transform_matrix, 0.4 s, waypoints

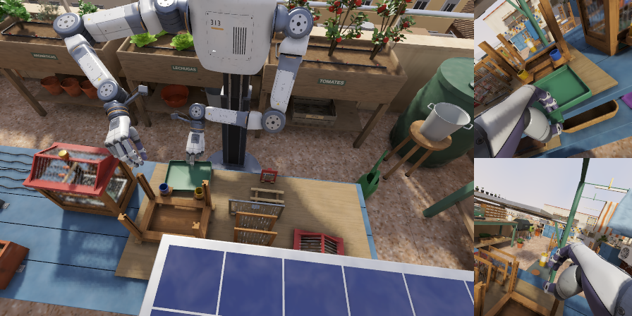R 573 -198 345, 40 51 -76, 86 9 51, 29, tips 15 24 125, 24 69 126, 6 69 125, -10 40 66, -21 39 59. L 340 -143 40, 10 -12 -99, -99 -13 -8, 24, tips 15 -26 124, 24 -65 125, 6 -65 125, -10 -43 56, -22 -41 51. Base. Camera 939 132 923, -59 -6 -81, -14 99 3
right matrix: -0.330 0.856 0.399 0.573 0.856 0.092 0.509 -0.198 0.399 0.509 -0.763 0.345; gripper: 0.029; thumb: 0.015 0.024 0.125; index: 0.024 0.069 0.126; middle: 0.006 0.069 0.125; ring: -0.010 0.040 0.066; little: -0.021 0.039 0.059
left matrix: 0.123 -0.987 0.098 0.340 -0.983 -0.135 -0.123 -0.143 0.135 -0.082 -0.987 0.040; gripper: 0.024; thumb: 0.015 -0.026 0.124; index: 0.024 -0.065 0.125; middle: 0.006 -0.065 0.125; ring: -0.010 -0.043 0.056; little: -0.022 -0.041 0.051
base: 0.000 0.000 0.000

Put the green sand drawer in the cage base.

right matrix: -0.330 0.856 0.399 0.573 0.855 0.093 0.510 -0.198 0.399 0.509 -0.762 0.345; middle: 0.007 0.069 0.125
left matrix: 0.122 -0.987 0.101 0.366 -0.983 -0.134 -0.126 -0.142 0.138 -0.084 -0.987 0.041; gripper: 0.009; thumb: 0.018 -0.043 0.119; index: 0.022 -0.053 0.122; middle: 0.006 -0.059 0.122; ring: -0.010 -0.042 0.056; little: -0.021 -0.041 0.051
